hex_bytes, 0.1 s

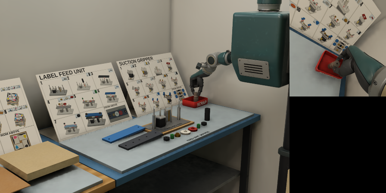R 274 516 1999, -1 100 1, -64 -2 77, 10, tips 15 29 124, 15 63 126, 7 45 64, -10 42 57, -22 41 52. Base. Camera 597, 0 26 97, 100 0 0

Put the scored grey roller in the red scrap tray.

8007FF81B800800800FFF800800800800800800800800800800800800800800800800800800
